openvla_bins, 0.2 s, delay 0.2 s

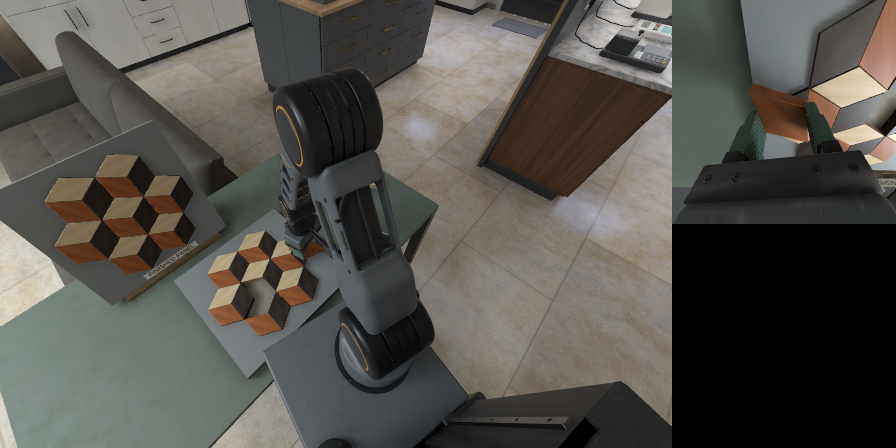R -85 62 787, 1 57 82, -52 70 -49, 51. Base. Camera 1600, 0 -57 -82

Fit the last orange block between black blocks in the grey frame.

99 148 117 127 134 139 128 128 128 128
